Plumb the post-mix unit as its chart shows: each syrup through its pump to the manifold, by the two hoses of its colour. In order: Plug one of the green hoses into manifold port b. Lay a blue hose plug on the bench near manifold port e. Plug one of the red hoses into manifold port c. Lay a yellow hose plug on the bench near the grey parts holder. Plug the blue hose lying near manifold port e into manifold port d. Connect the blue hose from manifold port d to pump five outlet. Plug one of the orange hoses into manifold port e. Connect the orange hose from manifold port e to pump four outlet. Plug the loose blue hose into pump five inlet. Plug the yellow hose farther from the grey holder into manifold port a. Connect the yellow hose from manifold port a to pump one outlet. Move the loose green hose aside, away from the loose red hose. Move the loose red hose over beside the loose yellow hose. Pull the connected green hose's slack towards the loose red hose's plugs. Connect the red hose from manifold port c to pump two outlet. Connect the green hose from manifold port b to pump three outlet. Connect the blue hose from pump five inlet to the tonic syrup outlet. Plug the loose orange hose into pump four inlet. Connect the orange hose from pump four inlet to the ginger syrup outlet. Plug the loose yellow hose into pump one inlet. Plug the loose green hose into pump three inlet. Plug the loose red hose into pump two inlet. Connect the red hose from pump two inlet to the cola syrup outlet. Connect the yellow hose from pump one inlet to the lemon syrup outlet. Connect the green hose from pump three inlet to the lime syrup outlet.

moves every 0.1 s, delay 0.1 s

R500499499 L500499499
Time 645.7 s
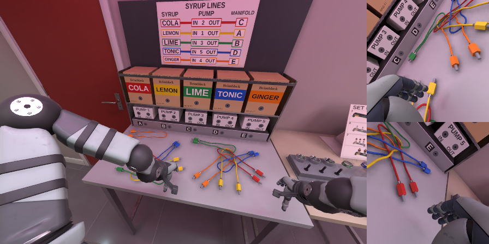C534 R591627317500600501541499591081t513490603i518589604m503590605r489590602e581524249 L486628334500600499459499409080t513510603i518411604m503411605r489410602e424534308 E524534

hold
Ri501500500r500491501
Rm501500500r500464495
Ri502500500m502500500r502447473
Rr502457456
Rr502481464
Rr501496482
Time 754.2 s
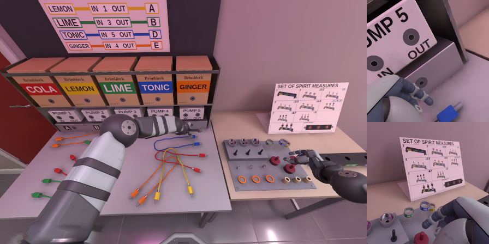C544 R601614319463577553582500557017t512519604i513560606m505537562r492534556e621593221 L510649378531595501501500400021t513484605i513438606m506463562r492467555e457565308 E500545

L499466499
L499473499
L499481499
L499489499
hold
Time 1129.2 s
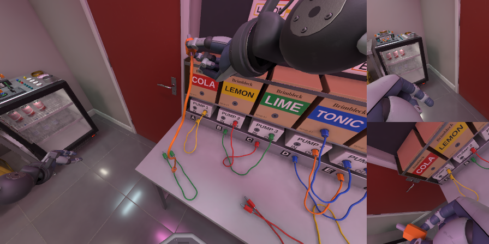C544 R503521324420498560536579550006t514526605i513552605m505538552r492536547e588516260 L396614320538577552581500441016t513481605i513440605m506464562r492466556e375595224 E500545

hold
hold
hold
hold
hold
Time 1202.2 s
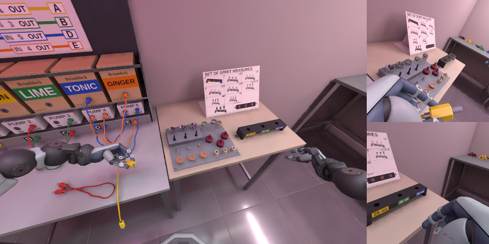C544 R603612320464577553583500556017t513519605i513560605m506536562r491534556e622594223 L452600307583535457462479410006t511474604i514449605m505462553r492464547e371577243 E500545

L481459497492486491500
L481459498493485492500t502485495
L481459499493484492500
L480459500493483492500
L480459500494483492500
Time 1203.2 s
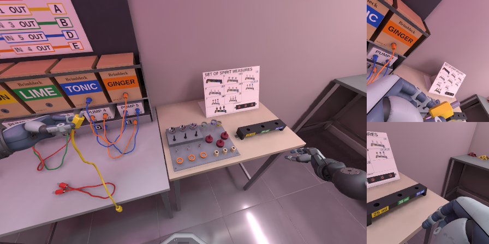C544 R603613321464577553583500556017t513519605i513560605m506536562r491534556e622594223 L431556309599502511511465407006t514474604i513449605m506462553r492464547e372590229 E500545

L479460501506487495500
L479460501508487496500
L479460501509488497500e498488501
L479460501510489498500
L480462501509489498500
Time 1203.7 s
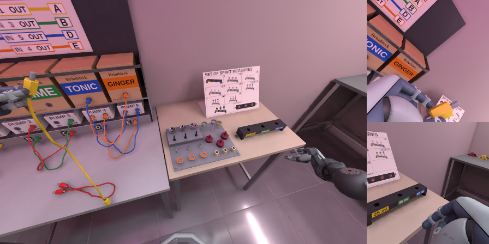C544 R603613321464577553583500556017t513519605i513560605m506536562r491534556e622594223 L421536311594492532529474408006t514475604i513449605m506462553r492464547e371585231 E500545

L483469500508491498500
L489478500506494499500
L494489499
L499496499
hold
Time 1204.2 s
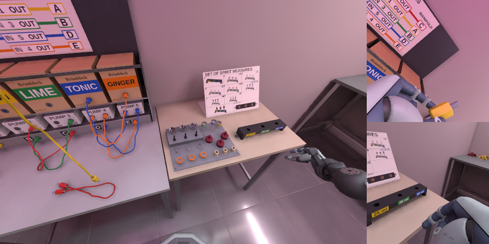C544 R603613321464577553583500556017t513519605i513560605m506536562r491534556e622594223 L413522312589485543540484410006t514475604i513449605m506462553r492464547e371581233 E500545

hold
hold
L500500498
hold
hold
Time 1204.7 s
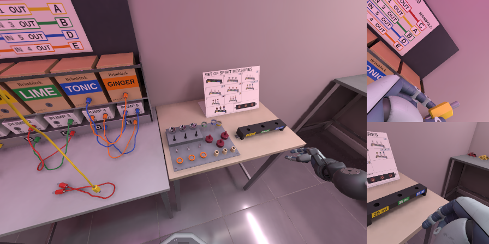C544 R603613321464577553583500556017t513519605i513560605m506536562r491534556e622594223 L413522313589485543540484410006t514475604i513449605m506462553r492464547e371581233 E500545

L501500498t500486495
hold
hold
hold
hold
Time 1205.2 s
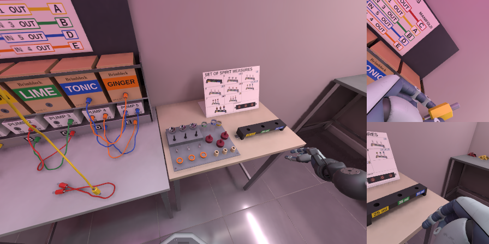C544 R603613321464577553583500556017t513519605i513560605m506536562r491534556e622594223 L413522312589485543540484410006t512475604i513449605m506462553r492464547e371581233 E500545

hold
hold
hold
hold
hold
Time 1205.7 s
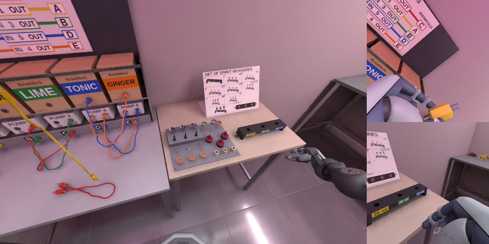C544 R603613321464577553583500556017t513519605i513560605m506536562r491534556e622594223 L413522312589485543540484410006t512475604i513449605m506462553r492464547e371581233 E500545

B501504502
B502513505
B503523509
Lt503486496 B505532513
B506540517
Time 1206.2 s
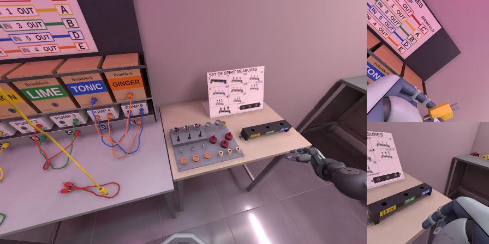C544 R602613321463576553583500556017t513519605i513560605m506536562r491534556e621594223 L413522312589485543541484410006t512475604i513449605m506462553r492464547e370581234 E500545

B507548519
B507554521
B508558523
B509561525
B509562526
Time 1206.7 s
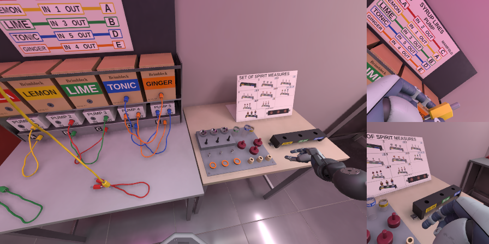C544 R603613321464577553583500556017t513519605i513560605m506536562r491534556e625594222 L413522312589485543540484410006t512475604i513449605m506462553r492464547e374581234 E500545

B508563526
B508562525
B508558524
B508554522
B507548519
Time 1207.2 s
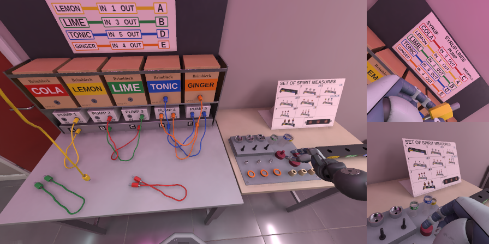C544 R603612320464577553583500556017t513519605i513560605m506536562r491534556e625594221 L413522312589485543540484410006t512475604i513449605m506462553r492464547e375581234 E500545

B506540516
B504531513
B503522510
B502513506
L504498498
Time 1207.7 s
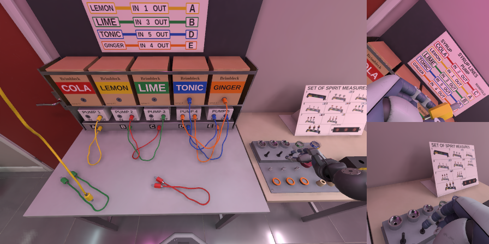C544 R604613320464577553583500556017t513519605i513560605m506536562r491534556e624594222 L414522312589485543540484410006t512475604i513449605m506462553r492464547e373581233 E500545

hold
hold
hold
hold
hold
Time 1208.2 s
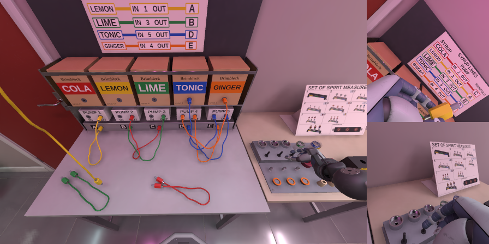C544 R603613321464577553583500556017t513519605i513560605m506536562r491534556e621594223 L413522312589485543540484410006t512475604i513449605m506462553r492464547e370581233 E500545

hold
L500504503499495501500
L500510509497489503500
L499515513495484504500
L496520515494482504500
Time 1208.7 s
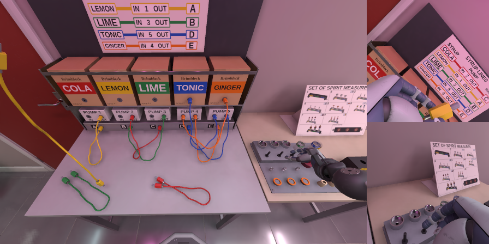C544 R603613321464577553583500556017t513519605i513560605m506536562r491534556e622594223 L412525316584489552550482415006t512475604i513449605m506462553r492464547e371580233 E500545

L490527516493481504500
L485533516493482505500
L481536512493485505500
L477538508494487505500
L474540506494489505500
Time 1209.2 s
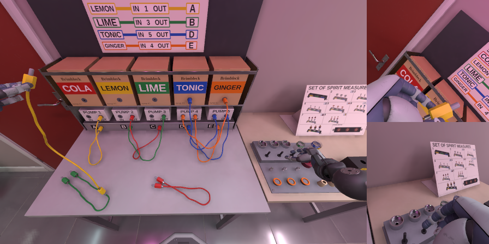C544 R603613321464577553583500556017t513519605i513560605m506536562r491534556e621594223 L404542325564503577575479438006t512475604i513449605m506462553r492464547e370580233 E500545

L474539505495491505500
L474540505494491504500
L474540506494491504500
L474539506494491504500t503484495i503515495
L474539507493491504500t503486495i502513495
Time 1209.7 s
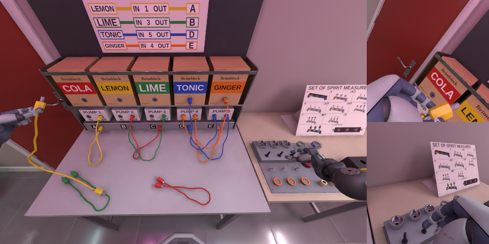C544 R603613321464577553583500556017t513519605i513560605m506536562r491534556e622594223 L391563329551516585586480453006t512475604i513449605m506462553r492464547e372588227 E500545

L476539509492492503500t503486496
L477539512491493502500t503484495i502515494
L478539515490494501500t502486495i502513495
L480538518488495501500t502484495i502514495
L482538522487496500500t502486495i502513495
